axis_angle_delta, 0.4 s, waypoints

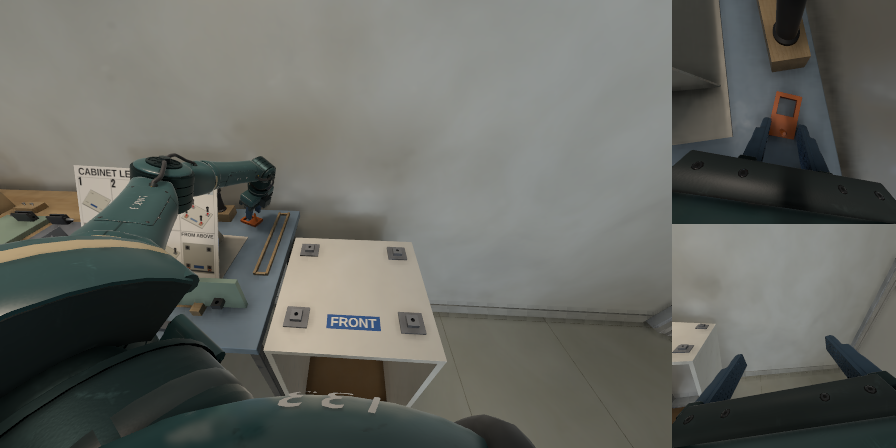R 245 -426 982, 96 24 -12, 26 -89 38, 110. L 489 655 771, -5 44 -90, 99 12 1, 36. Base. Head 33 39. Camera 101 47 1251, 65 42 -63, 54 -84 0

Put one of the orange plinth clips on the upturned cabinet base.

right position: 0.0 0.0 0.0
left position: 0.0 0.0 -1.9; rotation: 0.54 -0.75 -0.39 0.1
base: 0.0 0.0 0.0
